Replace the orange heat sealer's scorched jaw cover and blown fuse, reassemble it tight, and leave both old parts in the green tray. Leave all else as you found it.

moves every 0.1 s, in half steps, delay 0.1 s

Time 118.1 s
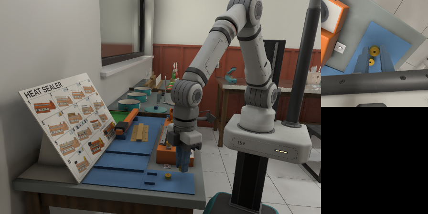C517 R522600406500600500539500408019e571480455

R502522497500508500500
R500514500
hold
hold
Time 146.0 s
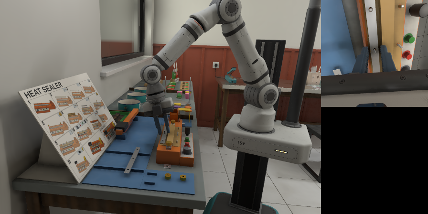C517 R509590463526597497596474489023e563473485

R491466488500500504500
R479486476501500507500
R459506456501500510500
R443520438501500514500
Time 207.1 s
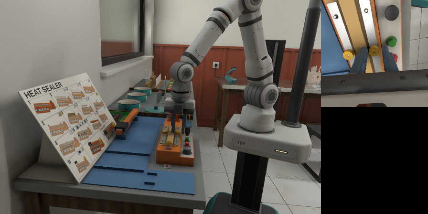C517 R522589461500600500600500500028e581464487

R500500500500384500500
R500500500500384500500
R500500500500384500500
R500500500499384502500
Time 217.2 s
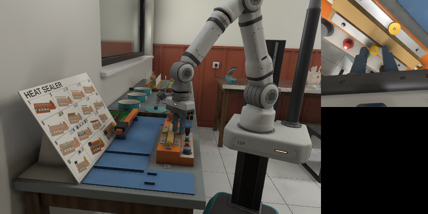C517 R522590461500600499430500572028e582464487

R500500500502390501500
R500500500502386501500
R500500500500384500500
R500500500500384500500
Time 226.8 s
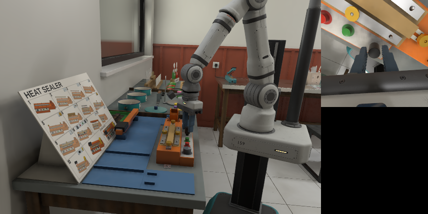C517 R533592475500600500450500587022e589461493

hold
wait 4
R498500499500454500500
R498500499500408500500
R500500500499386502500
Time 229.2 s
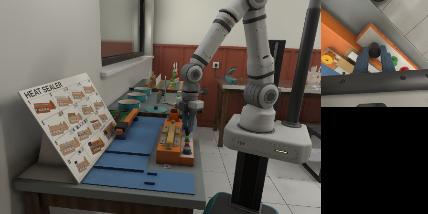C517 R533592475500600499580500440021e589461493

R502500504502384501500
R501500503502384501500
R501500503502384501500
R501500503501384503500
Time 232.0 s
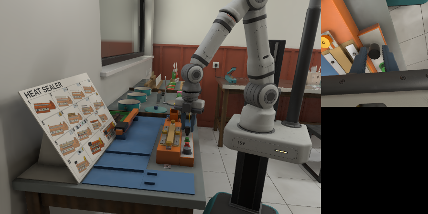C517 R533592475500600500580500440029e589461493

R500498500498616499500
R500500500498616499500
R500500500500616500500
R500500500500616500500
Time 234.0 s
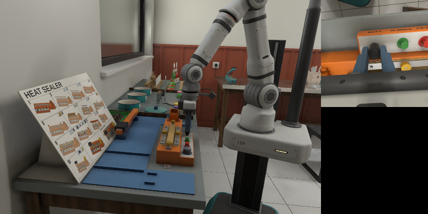C517 R533592475500600499510499400021e589461493

R502500501502384501500
R502500501502384501500
R502500501502384501500
R502500501502384501500
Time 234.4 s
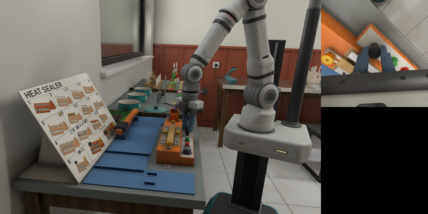C517 R533592475500600499580499441021e588461493

R502500501501384503500
R501500503501386503500
R501500503501386503500
R501500503502384501500
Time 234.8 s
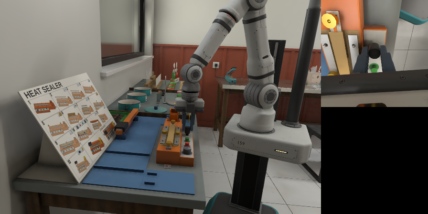C517 R533592475500600499598500519021e589461493

R501500503501384503500
R501500503501384503500
R499500502501384503500
R499500502501384503500
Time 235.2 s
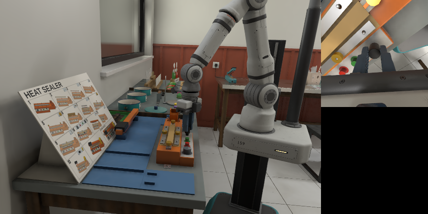C517 R533592475500600500552500586021e589461493

R500500500501392503500
R500500500500430500500
R500500500500472500500
hold
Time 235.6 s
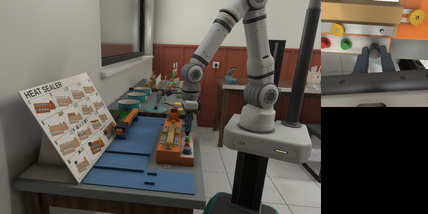C517 R533592475500600500492500600021e589461493

hold
R500500500500502500510
R500500500500510500508
R500500500500546500500
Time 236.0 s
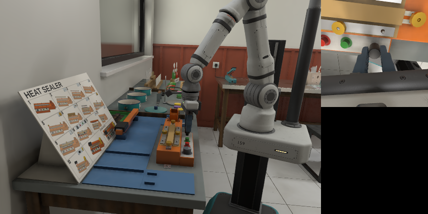C517 R533592475500600500494500600025e589461493

R500500500500588500500
R500500500500610500500
R500500500500614500500
R500500500500616500500
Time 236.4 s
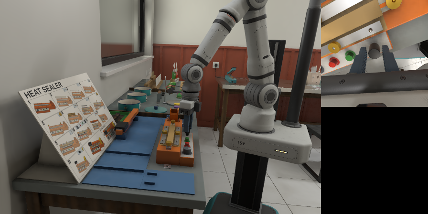C517 R533592475500600500560500580029e589461493

R500500500498616499500
R500500500498616499500
R499500502500616500500
R500500500500614500500
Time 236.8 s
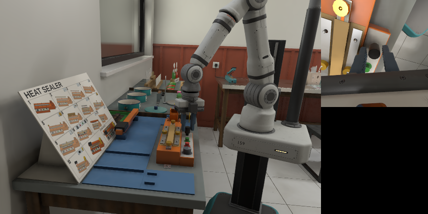C517 R533592475500600500600500508029e589461493

R500500500500614500500
R500500500498616499500
R500500500498616499500
R500500500498616499500
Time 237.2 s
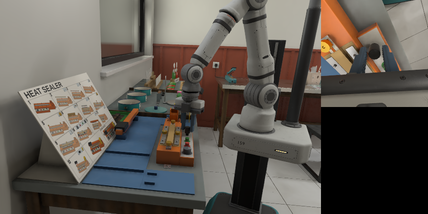C517 R533592475500600499573500432029e589461493

R500498500500616500500
R500498500501616498500
R500500500498616499500
R500500500498616499500
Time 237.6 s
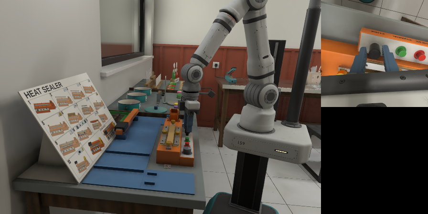C517 R533592475500600500499500400029e589461493

R502500501500616500500
R500500500500614500500
R500500500500614500500
R500500500498616499500
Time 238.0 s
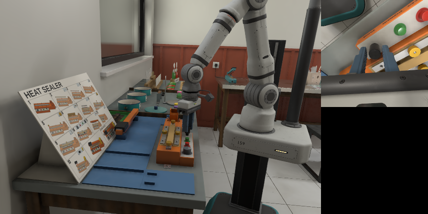C517 R533592475500600500425500433029e589461493

R500500500498608499471
R500500500500570500500
R500500500500518500500
R502500501500458500500
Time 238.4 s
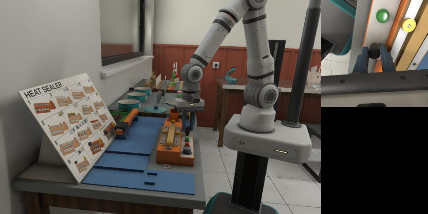C517 R533592475500600500403500477021e589461493

R500500500500412500500
R502500501500388500500
R502500501502384501500
R502500501502384501500
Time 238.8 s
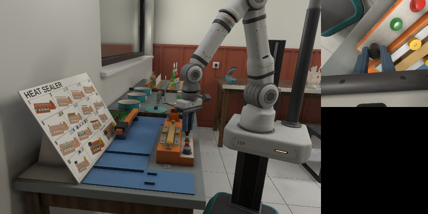C517 R533592475500600500441500419021e589461493

R502500501500384500500
R502500501500384500500
R502500501502384501500
R502500501502386501500
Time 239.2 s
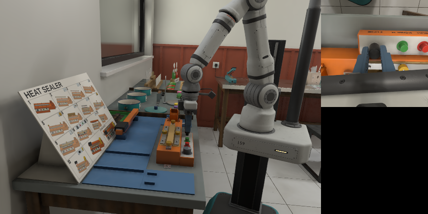C517 R533592475500600500520500402021e588461493

R502500501500386500500
R502500501500384500500
R502500501502384501500
R502500501502384501500
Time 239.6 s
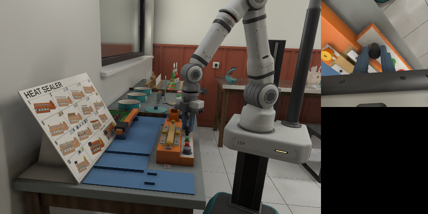C517 R533592475500600500586500449021e588461493

R502500501502384501500
R501500503501384503500
R501500503499384502500
R501500503501384503500
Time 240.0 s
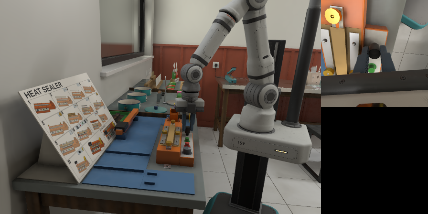C517 R533592475500600499596500530021e588461493

R501500503502384501500
R501500503502384501500
R499500502501384503500
R499500502501384503500
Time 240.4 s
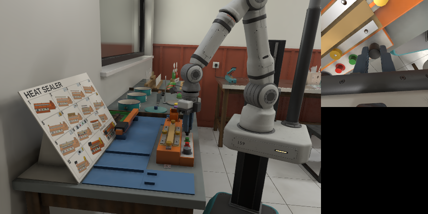C517 R533592475500600500542500591021e589461493

R499500502502392501500
R500500500500432500500
R500500500500474500500
hold
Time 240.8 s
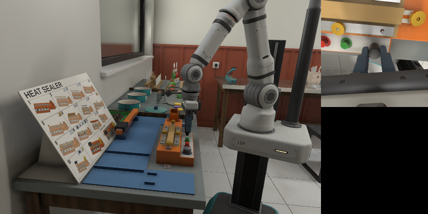C517 R533592475500600500492500600021e589461493

hold
R500500500500500500510
R500500500500508500508
R500500500500546500500
R500500500500588500500
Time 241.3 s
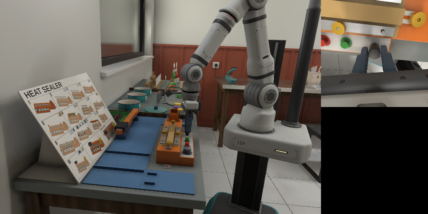C517 R533592475500600500497500600031e589461493

R500500500500610500500
R500500500500614500500
R500500500500616500500
R500500500500616500500
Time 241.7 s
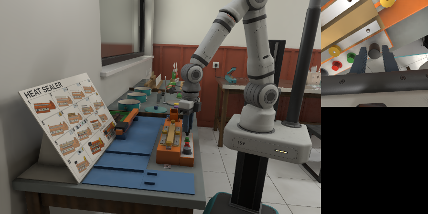C517 R533592475500600500568500573029e589461493

R500500500498616499500
R500500500498616499500
R499500502500616500500
R500500500500616500500
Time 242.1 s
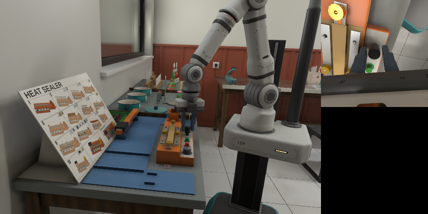C517 R533592475500600499600500498029e589461493

R500500500500616500500
R500498500498616499500
R500498500498614499500
R500500500500614500500
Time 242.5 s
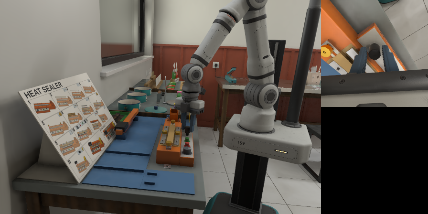C517 R533592475500600499566500424029e589461493

R500500500500616500500
R500500500498616499500
R502500501498616499500
R500500500498616499500
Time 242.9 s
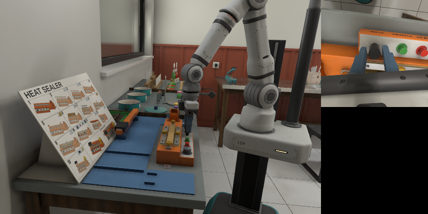C517 R533592475500600500488500401029e589461493

R500500500500616500500
R500500500500616500500
R500500500498616499500
R500500500498608499471
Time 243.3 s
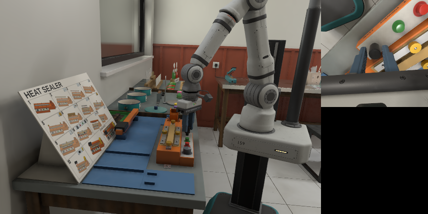C517 R533592475500600500418500442029e589461493

R500498500500568500500
R500498500500518500500
R500500500500458500500
R502500501500412500500
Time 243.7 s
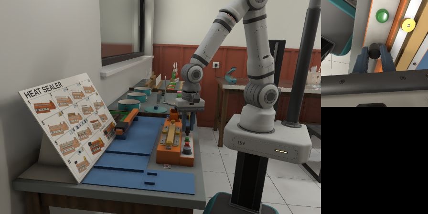C517 R533592475500600500403500475021e589461493

R502500501500388500500
R502500501502384501500
R502500501502384501500
R502500501502384501500
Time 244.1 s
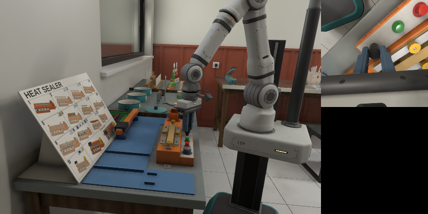C517 R533592475500600500450500414021e589460493

R502500501500384500500
R502500501502384501500
R502500501502384501500
R502500501502384501500
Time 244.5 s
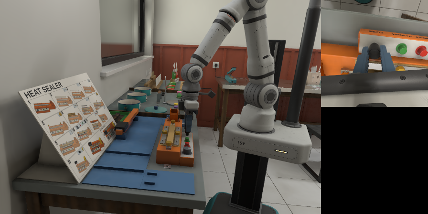C517 R533592475500600499530499405021e589460493

R502500501502384501500
R502500501502384501500
R502502501502386501500
R502502501502386501500
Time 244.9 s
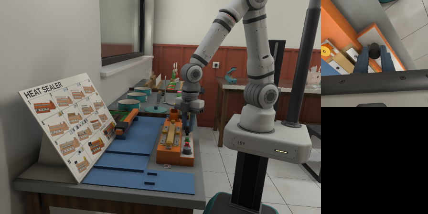C517 R533592475500600499591499459021e589461493

R502502501502384501500
R502502501501384503500
R502502501501384503500
R502502501501384503500
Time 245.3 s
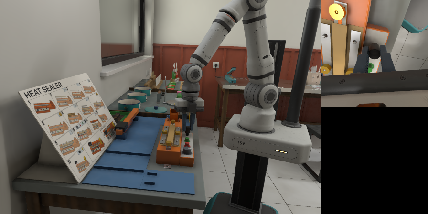C517 R533592475501600499592500539021e589461493

R502502501501384503500
R500502500501384503500
R500502500499384502500
R500502500500392500500
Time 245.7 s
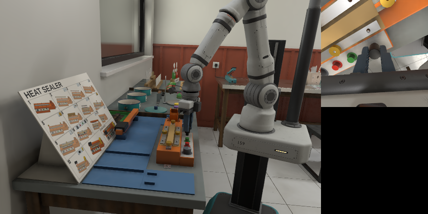C517 R533592475500600500533500595021e589460493

R501498503500430500500
R499496502
R500496500
hold
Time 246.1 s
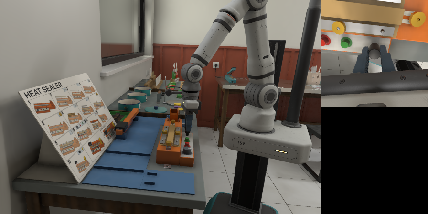C517 R533591475500600499492501600021e589460493

hold
R500478500
R497458501
R492454502500504500500
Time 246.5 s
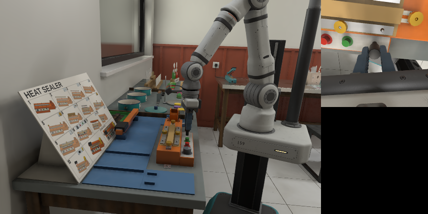C517 R533587475500600499492501600021e593459494

R479466504500512500500
R451486505500528500500
R425504506500544500500
R403516509501556498500
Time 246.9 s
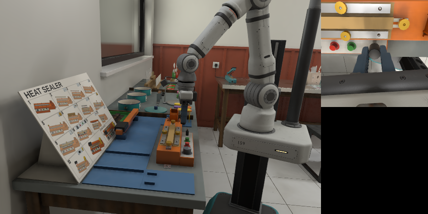C517 R524583476500600499511501599021e589460494

R395518511500562500500
R409518510500554500500
R432518507502540501500
R451518505501528503500
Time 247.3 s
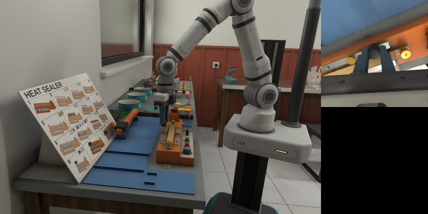C517 R505587478501600500547500588021e573466492

R463522504499522502500
R456534505499526502500
R443548507500532500500
R444552505500532500500
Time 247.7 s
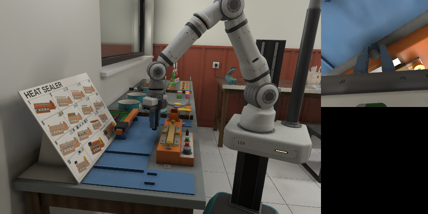C517 R495594480500600500564500577021e563472492

R459548504500524500500
R480536503500512500500
R493524501
R500512500
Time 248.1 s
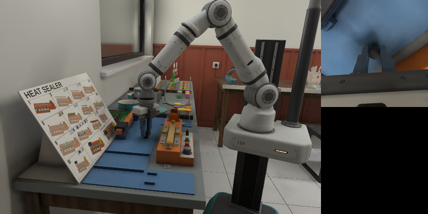C517 R490602480500600500572500570021e555478491

hold
hold
R502502501500500500511
hold
hold
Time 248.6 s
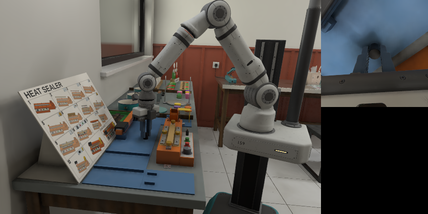C517 R490603480500600500572500570027e555478491

hold
hold
hold
R500476500
R503454499500502500491
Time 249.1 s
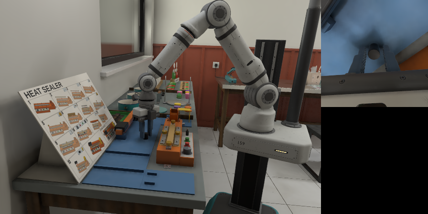C517 R490602480500600500572500570032e555477491

R520446497500512500500
R540454495500524500500
R559462494500534500500
R567468492500538500500
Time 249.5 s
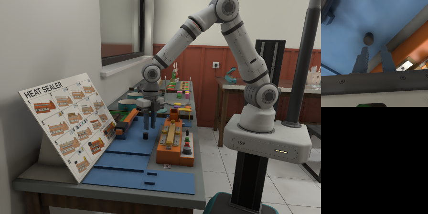C517 R497592479500600500582500558023e566470492

R557480493500532500500
R544488495500526500500
R556492495501534498500
R581492491499548497500
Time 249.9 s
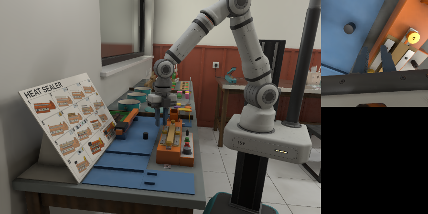C517 R509588478500600500593500537023e575465492

R603492489498560499500
R609492491500564500500
R590494491500552500500
R561496493498536499500
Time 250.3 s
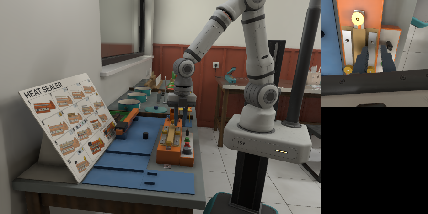C517 R530587475499600500600501496023e591460494

R527498497499518497500
R508498498501506498500
hold
R500500500
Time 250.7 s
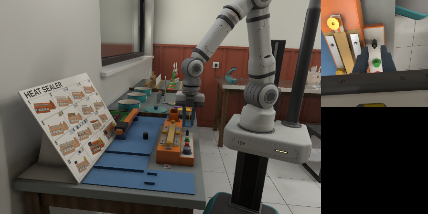C517 R533586475500600500599500488023e593459494

R499502502
R500514500
R501526498
R501528498
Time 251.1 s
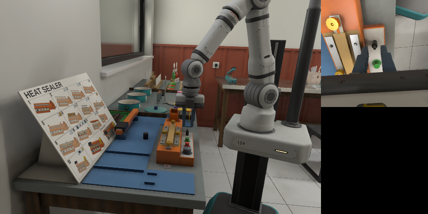C517 R533589475500600500599500488023e591460493

R500520500
hold
hold
R500500500
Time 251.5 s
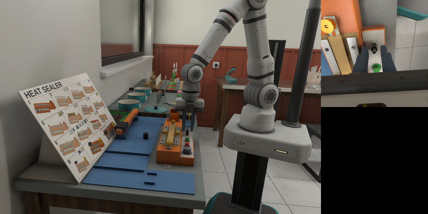C517 R533592475500600500599500488023e589461493

R500500500500500500497
hold
R500500500500500500497
hold
R500500500500500500497
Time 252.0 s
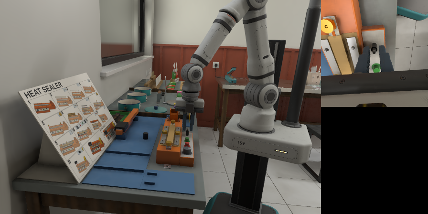C517 R533592475500600500599500488017e589461493

hold
R500500500500500500497
hold
R500500500500500500497
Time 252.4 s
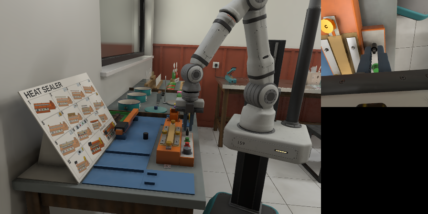C517 R533592475500600500599500488011e589461493

hold
R500498500500500500497
hold
hold
